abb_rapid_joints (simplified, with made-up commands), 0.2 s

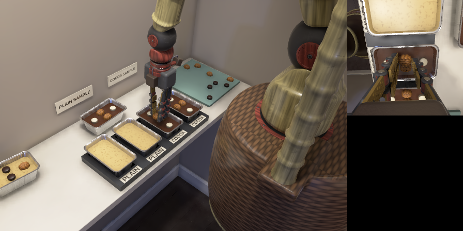R joints 0 16 51 101 0 12 -89, 451 2 87, 1 0 -100, 100 0 1, 28. Torso joints 426. Base. Camera -101 669 796, 45 -62 -64, -77 -63 7
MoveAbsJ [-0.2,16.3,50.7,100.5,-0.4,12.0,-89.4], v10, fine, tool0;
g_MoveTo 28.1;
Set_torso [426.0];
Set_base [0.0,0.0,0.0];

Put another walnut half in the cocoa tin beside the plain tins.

MoveAbsJ [-0.2,18.0,51.4,99.3,-0.5,10.7,-89.3], v80, fine, tool0;
g_MoveTo 26.5;
Set_base [0.1,-0.1,0.0];
